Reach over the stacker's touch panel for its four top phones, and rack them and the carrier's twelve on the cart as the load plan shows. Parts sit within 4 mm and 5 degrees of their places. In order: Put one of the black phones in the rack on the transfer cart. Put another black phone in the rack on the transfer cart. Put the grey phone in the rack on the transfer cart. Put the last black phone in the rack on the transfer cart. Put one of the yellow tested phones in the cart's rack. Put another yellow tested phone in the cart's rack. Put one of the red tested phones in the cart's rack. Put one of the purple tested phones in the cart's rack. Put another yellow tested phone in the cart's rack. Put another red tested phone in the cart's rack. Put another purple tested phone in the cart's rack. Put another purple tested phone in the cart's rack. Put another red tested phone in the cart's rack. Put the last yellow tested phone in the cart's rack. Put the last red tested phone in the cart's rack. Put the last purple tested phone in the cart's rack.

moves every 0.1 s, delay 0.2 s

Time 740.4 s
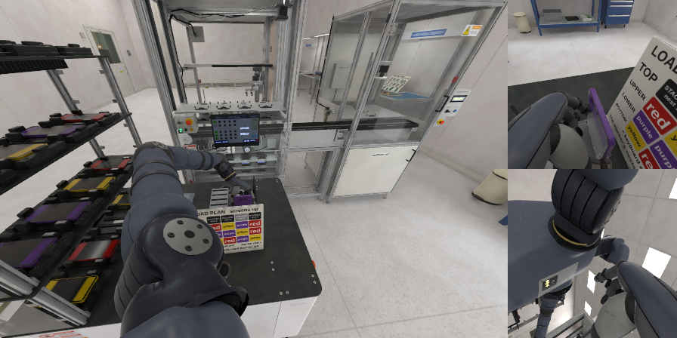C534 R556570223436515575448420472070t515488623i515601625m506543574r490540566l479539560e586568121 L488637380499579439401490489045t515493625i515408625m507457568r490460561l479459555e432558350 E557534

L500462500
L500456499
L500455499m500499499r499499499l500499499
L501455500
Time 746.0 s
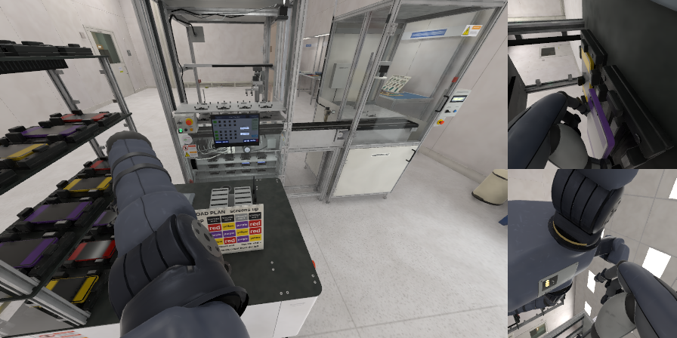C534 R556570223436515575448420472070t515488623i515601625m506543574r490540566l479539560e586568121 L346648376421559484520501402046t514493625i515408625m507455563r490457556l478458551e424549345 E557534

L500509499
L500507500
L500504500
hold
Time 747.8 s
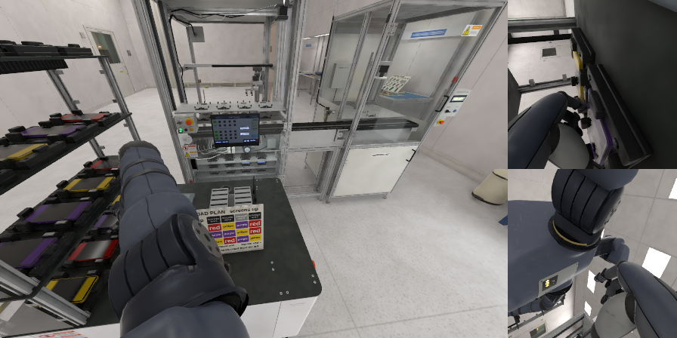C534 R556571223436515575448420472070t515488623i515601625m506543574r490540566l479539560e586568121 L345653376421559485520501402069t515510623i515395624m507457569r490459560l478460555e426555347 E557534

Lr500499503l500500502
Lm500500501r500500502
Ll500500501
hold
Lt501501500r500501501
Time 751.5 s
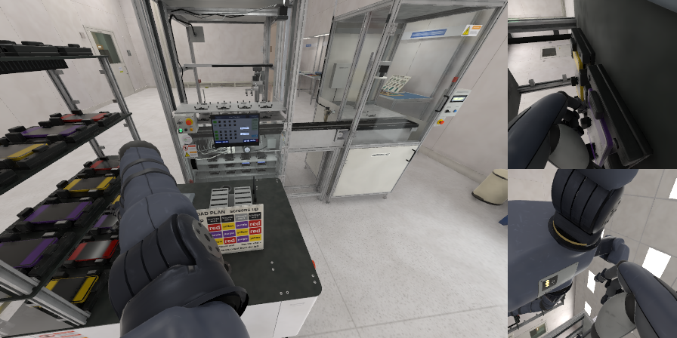C534 R556571223436515575448420472070t515488623i515601625m506543574r490540566l479539560e586568121 L345653376421559485520501402068t515509623i515394624m507457574r490460566l479461560e426555347 E557534

hold
Lt501500500
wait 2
Re500500500 Lt501499500e503502502
hold
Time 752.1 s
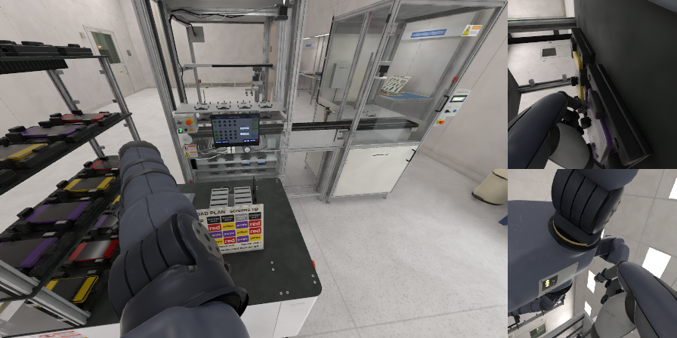C534 R556571223436515575448420472070t515488623i515601625m506543574r490540566l479539560e586568121 L345653376421559485520501402073t515513623i515394624m507457574r490460566l479461560e426555347 E557534

hold
L501499500
L504493500
L510484501e499478498
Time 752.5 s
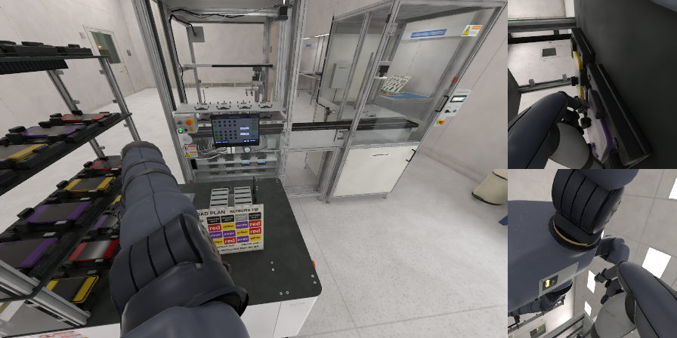C534 R556571223436515575448420472070t515488623i515601625m506543574r490540566l479539560e586568121 L345653376421559485520501402072t515513622i515394624m507457574r490460566l479461560e426556347 E557534

L523481503
L538486504
L548492506
L550494506
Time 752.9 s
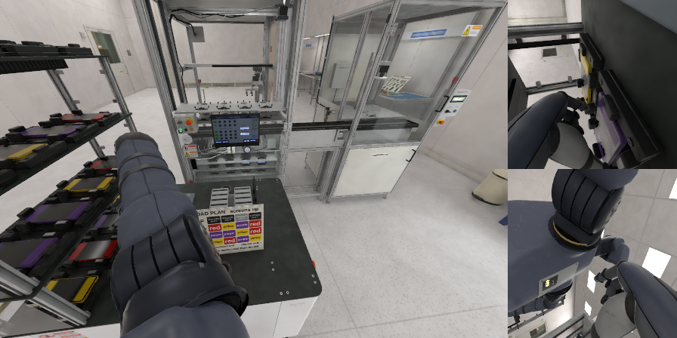C534 R556571223436515575448420472070t515488623i515601625m506543574r490540566l479539560e586568121 L350648376421559485520501402072t516512623i515394624m507457574r490460566l479461560e426547346 E557534

L548490506
L544482505
L537470504
L527460503
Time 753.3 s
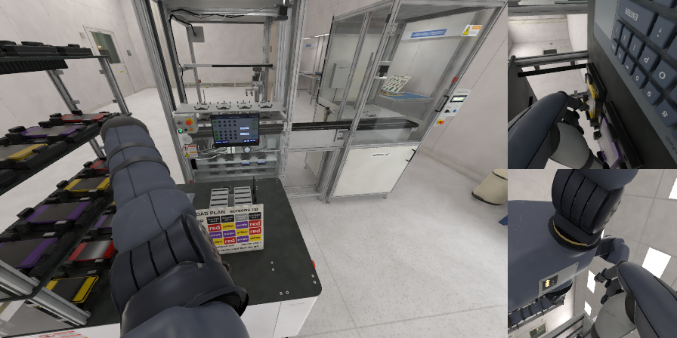C534 R556571223436515575448420472070t515488623i515601625m506543574r490540566l479539560e586568121 L371644378421559485520501402072t516512623i515394624m507457574r490460566l479461560e425538344 E557534

L519454502
L515451502
L513455502
L511463501
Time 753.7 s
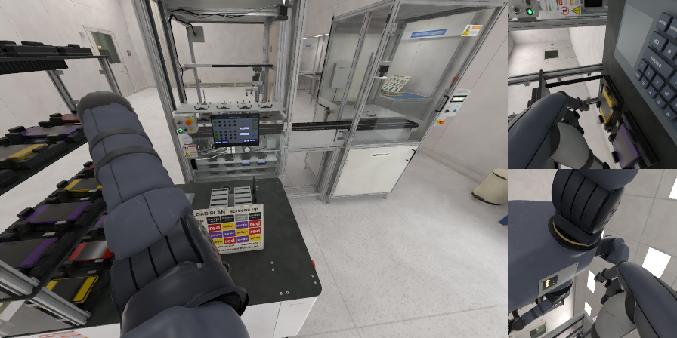C534 R556571223436515575448420472070t515488623i515601625m506543574r490540566l479539560e586568121 L384628380421559485520501402072t516512623i515394624m507457574r490460566l479461560e426523338 E557534

L508476501
L503489501
hold
hold
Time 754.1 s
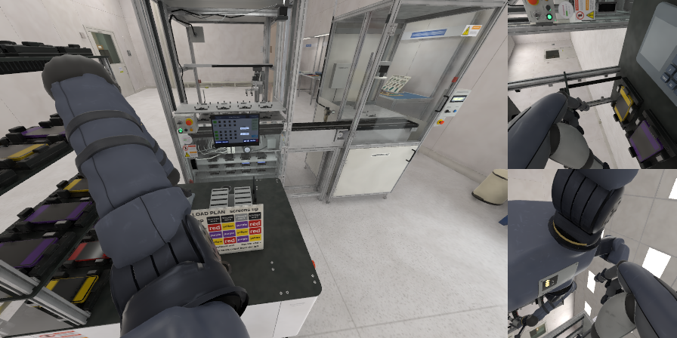C534 R556571223436515575448420472070t515488623i515601625m506543574r490540566l479539560e586568121 L389613381421559485519501402072t516512623i515394624m507457574r490460566l479461560e428510331 E557534

hold
L500500499
hold
hold
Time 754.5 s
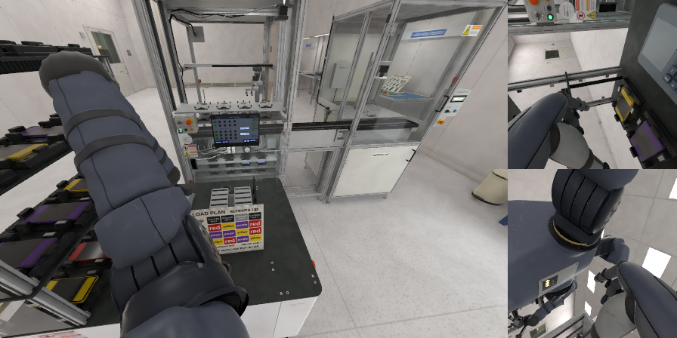C534 R556571223436515575448420472070t515488623i515601625m506543574r490540566l479539560e586568121 L389612381421559485520501402072t516512623i515394624m507457574r490460566l479461560e428509330 E557534

hold
hold
hold
hold
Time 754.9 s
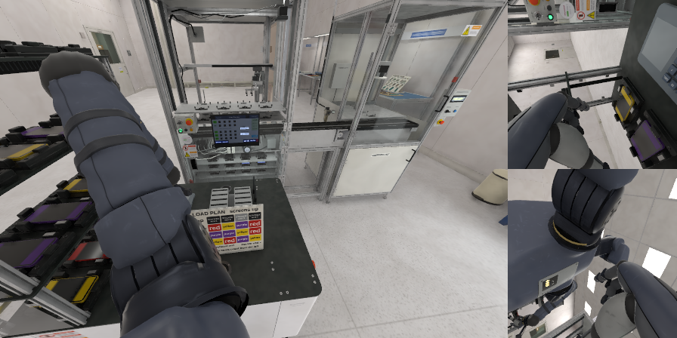C534 R556571223436515575448420472070t515488623i515601625m506543574r490540566l479539560e586568121 L389612380421559485520501402072t516512623i515394624m507457574r490460566l479461560e428509331 E557534

hold
hold
hold
hold
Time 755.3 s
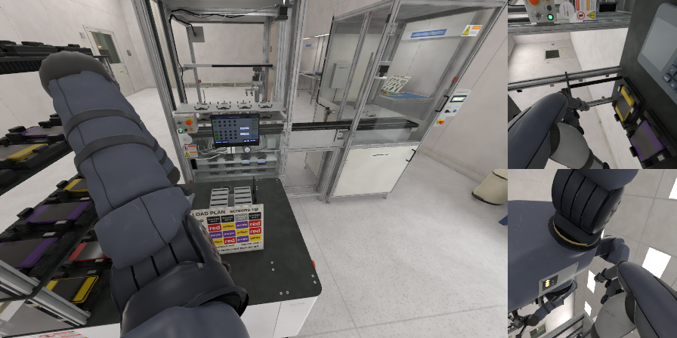C534 R556571223436515575448420472070t515488623i515601625m506543574r490540566l479539560e586568121 L389612380421559485520501402072t516512623i515394624m507457574r490460566l479461560e428509331 E557534

hold
hold
hold
hold
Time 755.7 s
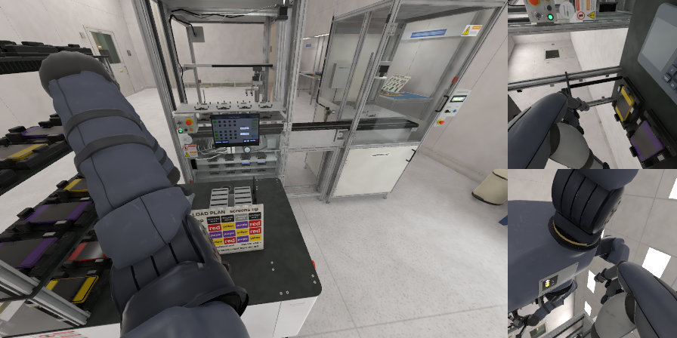C534 R556571223436515575448420472070t515488623i515601625m506543574r490540566l479539560e586568121 L389612380421559485520501402072t516512623i515394624m507457574r490460566l479461560e428509331 E557534

done
